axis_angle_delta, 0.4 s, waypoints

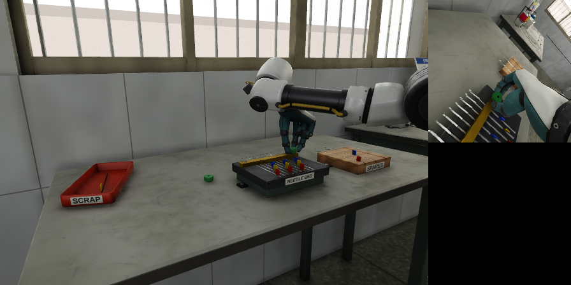R 407 -438 73, 0 0 -100, -37 -93 0, 20, tips 16 28 125, 24 63 125, 6 63 125, -10 43 56, -22 42 51. Base. Camera 238 292 267, 49 -84 -23, -87 -49 -4

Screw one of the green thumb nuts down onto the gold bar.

position: 0.0 0.0 0.0; rotation: 0.06 -0.02 -1.00 1.2; gripper: 3.2; thumb: 0.0 -0.5 0.0; index: 0.0 0.7 0.0; middle: 0.0 0.6 0.0; ring: 0.0 -0.2 0.6; little: 0.1 -0.2 0.5
base: 0.0 0.0 0.0
